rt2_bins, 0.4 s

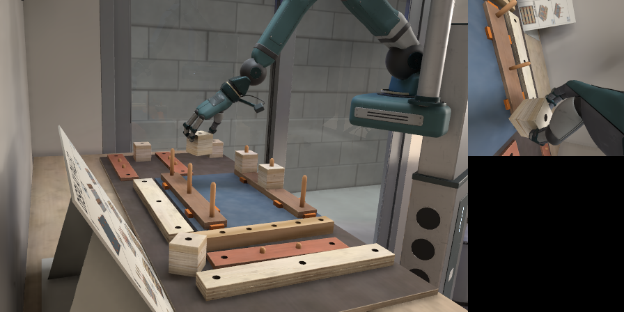R 479 429 172, 49 -8 -87, 17 98 0, 50, tips 15 12 124, 24 77 125, 7 77 125. Base. Camera -357 1334 414, 60 -77 -24, -78 -62 5

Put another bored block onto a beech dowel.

0 86 189 151 128 128 157 161 128 128 128 128 128 128 128 128 128 128 128 128
